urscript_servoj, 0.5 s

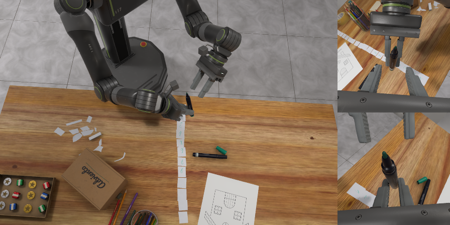R joints 47 19 87 55 -93 -62, 674 -140 151, 41 62 -67, 91 -18 39, 16. L joints 66 -4 70 47 -98 109, 654 -84 219, 14 -73 -67, -90 19 -39, 45. Torso joints 562. Camera 894 -454 1070, -27 25 -93, 66 75 1
servoj([0.8287, 0.3243, 1.5201, 0.9531, -1.6259, -1.0791]) # right
rq_move(218) # right
servoj([1.1536, -0.0719, 1.2152, 0.8202, -1.7156, 1.9065]) # left
rq_move(151) # left
set_torso([0.562])

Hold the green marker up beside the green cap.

servoj([0.8293, 0.3238, 1.5200, 0.9526, -1.6269, -1.0784]) # right
rq_move(255) # right
servoj([1.1406, -0.1472, 1.1023, 0.7403, -1.5968, 1.8239]) # left
rq_move(165) # left
